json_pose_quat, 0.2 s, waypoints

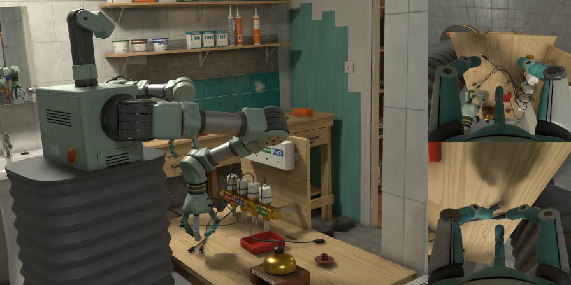R 295 -121 53, 0 0 -100, -95 32 0, 28, tips 0 -22 133, 19 11 132, -19 11 133. L 492 155 250, 0 0 -100, 93 37 0, 73, tips 0 44 147, 39 -23 147, -39 -23 147. Base. Camera -637 -1254 662, 65 73 -20, 74 -67 -6
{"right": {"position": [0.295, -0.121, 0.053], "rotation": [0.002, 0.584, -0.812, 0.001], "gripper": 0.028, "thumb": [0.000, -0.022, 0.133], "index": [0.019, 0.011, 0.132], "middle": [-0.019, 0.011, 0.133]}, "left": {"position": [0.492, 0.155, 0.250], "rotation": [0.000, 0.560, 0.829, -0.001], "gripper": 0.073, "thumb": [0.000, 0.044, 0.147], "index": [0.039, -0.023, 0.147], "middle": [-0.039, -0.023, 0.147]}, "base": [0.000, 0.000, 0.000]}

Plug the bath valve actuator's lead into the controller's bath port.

{"right": {"position": [0.296, -0.119, 0.010], "rotation": [-0.002, 0.565, -0.825, 0.000], "thumb": [0.000, -0.023, 0.133], "index": [0.019, 0.011, 0.133], "middle": [-0.020, 0.011, 0.133]}, "left": {"position": [0.492, 0.154, 0.249], "gripper": 0.052, "thumb": [0.000, 0.032, 0.147], "index": [0.029, -0.017, 0.147], "middle": [-0.029, -0.017, 0.147]}, "base": [0.001, 0.000, 0.000]}
